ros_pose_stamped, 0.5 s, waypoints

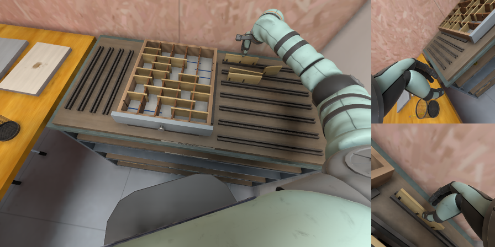R 633 -447 96, 0 0 -100, 91 -41 0, 25, tips 13 21 105, 17 58 105, 4 58 105. L 403 389 228, 0 0 -100, -90 43 0, 25, tips 13 -20 104, 18 -58 105, 3 -58 105. Base. Camera 124 -19 587, 42 -15 -89, -27 -96 4
right_pose: {position: {x: 0.6329, y: -0.4471, z: 0.0957}, orientation: {x: -0.840, y: -0.543, z: -0.001, w: 0.000}}
right_gripper: {position: 0.0248}
right_thumb: {thumb_x: 0.0125, thumb_y: 0.0207, thumb_z: 0.1049}
right_index: {index_x: 0.0173, index_y: 0.0582, index_z: 0.1049}
right_middle: {middle_x: 0.0036, middle_y: 0.0581, middle_z: 0.1055}
left_pose: {position: {x: 0.4032, y: 0.3895, z: 0.2284}, orientation: {x: 0.535, y: -0.845, z: 0.001, w: 0.002}}
left_gripper: {position: 0.0253}
left_thumb: {thumb_x: 0.0126, thumb_y: -0.0201, thumb_z: 0.1040}
left_index: {index_x: 0.0179, index_y: -0.0578, index_z: 0.1049}
left_middle: {middle_x: 0.0031, middle_y: -0.0582, middle_z: 0.1049}
base: {forward: 0.0000, left: 0.0000, turn_left: 0.000}

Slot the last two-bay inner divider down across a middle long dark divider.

right_pose: {position: {x: 0.6323, y: -0.4494, z: 0.0701}, orientation: {x: -0.838, y: -0.546, z: -0.001, w: 0.000}}
right_gripper: {position: 0.0038}
right_thumb: {thumb_x: 0.0126, thumb_y: 0.0320, thumb_z: 0.1049}
right_index: {index_x: 0.0173, index_y: 0.0474, index_z: 0.1058}
right_middle: {middle_x: 0.0036, middle_y: 0.0473, middle_z: 0.1055}
left_pose: {position: {x: 0.4033, y: 0.3900, z: 0.2282}, orientation: {x: 0.529, y: -0.848, z: 0.001, w: 0.000}}
left_gripper: {position: 0.0255}
left_thumb: {thumb_x: 0.0126, thumb_y: -0.0203, thumb_z: 0.1041}
left_index: {index_x: 0.0183, index_y: -0.0577, index_z: 0.1048}
left_middle: {middle_x: 0.0026, middle_y: -0.0582, middle_z: 0.1049}
base: {forward: 0.0000, left: -0.0001, turn_left: 0.000}
